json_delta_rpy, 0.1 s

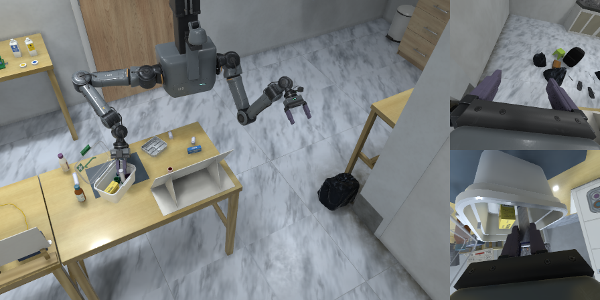R 442 -503 912, 68 -19 -71, 26 97 -1, 22. L 573 442 1121, 86 8 -50, 9 -100 0, 94. Base. Camera 1767 -484 2465, -62 26 -74, 35 93 3

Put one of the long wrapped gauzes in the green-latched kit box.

{"right": {"position": {"x": -0.4, "y": 0.4, "z": -1.8}, "rotation": {"roll": 0.3, "pitch": 0.2, "yaw": 0.0}, "grip": 0.18}}
